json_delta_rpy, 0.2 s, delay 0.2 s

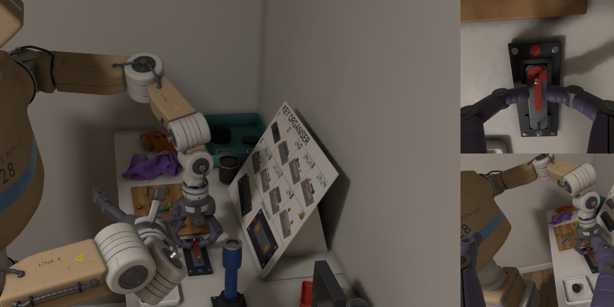R 384 -162 1131, -29 95 -7, 91 26 -33, 126, tips 0 -74 146, 0 74 147. L 456 135 835, 0 0 -100, 97 25 0, 16, tips 0 17 130, 0 -16 131. Base. Camera 587 -1134 1716, -4 90 -44, 100 6 3

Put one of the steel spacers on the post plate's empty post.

{"left": {"position": {"x": -18.4, "y": 8.3, "z": 15.5}, "rotation": {"roll": 3.4, "pitch": -4.9, "yaw": -3.8}, "grip": 0.12}}
